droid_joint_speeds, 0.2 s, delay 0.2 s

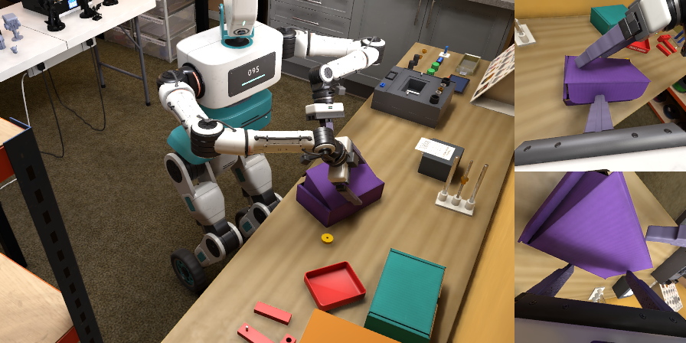R joints 95 23 -96 75 114 -54 16, 579 38 95, 15 60 -79, -54 72 44, 124. L joints 88 44 -84 134 -123 74 91, 447 59 101, 55 -33 -77, -14 -94 30, 0. Torso joints 280. Base. Camera 1157 -957 1064, -54 53 -65, 68 73 2

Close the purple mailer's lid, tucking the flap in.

[0.00, 0.00, 0.00, 0.00, 0.00, 0.00, 0.00, 0.03, -0.03, -0.04, -0.01, -0.16, -0.01, -0.07, -0.11, 1.00, 0.000, 0.000, 0.000, 0.00]
